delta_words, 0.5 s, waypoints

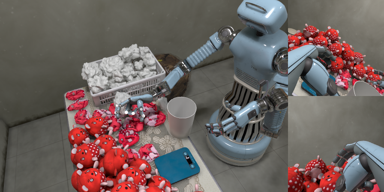R -147 857 703, -15 42 -90, -97 -26 4, 100, tips 16 31 126, 26 147 127, 7 147 127, -9 63 72, -21 61 63. L 249 764 618, -66 41 63, 67 -6 74, 108, tips 16 -11 120, 25 -169 119, 7 -169 118, -12 -170 113, -28 -166 92. Camera 1711, -6 71 70, 100 9 0

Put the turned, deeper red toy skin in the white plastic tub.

R left 20 down 84 near 25 tipaway 15 cw 1 tipright 9 open 1t500500500i500500500m500500500r500500500l501500499 L right 1 down 70 away 11 tipnear 3 cw 9 tipright 8t500502500i500500500m500500500l500499499
